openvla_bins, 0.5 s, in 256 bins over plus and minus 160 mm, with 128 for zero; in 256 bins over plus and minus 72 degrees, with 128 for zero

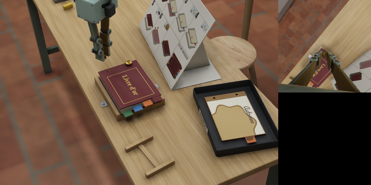R -127 -141 1609, 4 73 68, 55 -59 60, 21. Camera 1130, -5 -73 -68

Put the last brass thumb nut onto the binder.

144 141 128 127 109 110 14
